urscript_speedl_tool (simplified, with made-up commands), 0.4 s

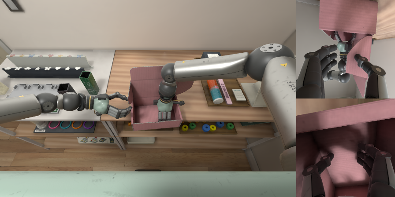R 85 683 359, 0 100 -1, 2 -1 -100, 60, tips 0 -41 145, 23 39 146, 0 37 146, -23 38 146. L -100 542 331, 92 37 16, -17 -1 99, 45, tips 0 33 145, 23 -30 147, 0 -30 146, -23 -30 147. Base. Head 0 56. Camera 1563, 0 83 56, 100 0 0

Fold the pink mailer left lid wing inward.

right: speedl(in_tool([0.000, 0.000, 0.000, 0.00, 0.00, 0.00]), a=5)
right: rq_move(165)
right: set_thumb([0.000, 0.000, 0.000])
right: set_index([0.000, -0.003, 0.002])
right: set_middle([0.000, 0.000, 0.002])
right: set_ring([0.000, 0.000, 0.002])
left: speedl(in_tool([-0.047, 0.011, 0.128, -0.52, 0.01, -0.21]), a=5)
left: rq_move(179)
left: set_thumb([0.000, -0.004, 0.001])
left: set_index([0.000, 0.004, 0.000])
left: set_middle([0.000, 0.004, 0.000])
left: set_ring([0.000, 0.003, 0.000])
set_base([0.000, 0.000, 0.000])
set_head([0.00, 0.00])
